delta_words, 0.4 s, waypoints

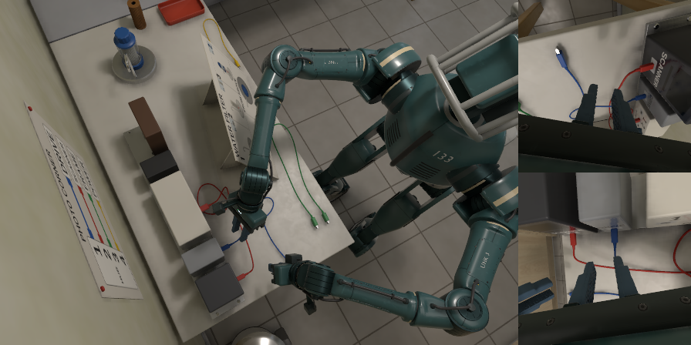R 18 1005 186, -15 88 -44, -61 27 75, 27. L 123 1022 94, -35 91 22, -94 -32 -14, 22. Base. Camera 1134, 7 94 34, 100 -7 0

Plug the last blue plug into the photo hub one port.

R right 0 L right 0 tipaway 0 B491503500
